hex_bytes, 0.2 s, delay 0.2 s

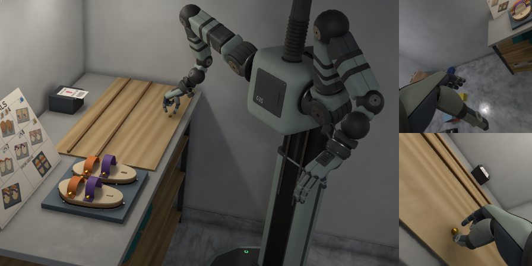R -35 1013 2039, -1 100 -1, -98 -1 20, 13, tips 12 21 105, 13 57 105, 6 37 62, -9 34 55. L 357 754 1121, 0 100 1, 83 -1 56, 81, tips 13 10 103, 18 -89 104, 3 -90 105, -11 -90 102. Base. Camera 1051, 4 48 88, 100 -9 0

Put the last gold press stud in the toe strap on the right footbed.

8047FD829800800800D63800800800800800800800800800800800800800800800800800800000800800800800800800800800800800800800800800800
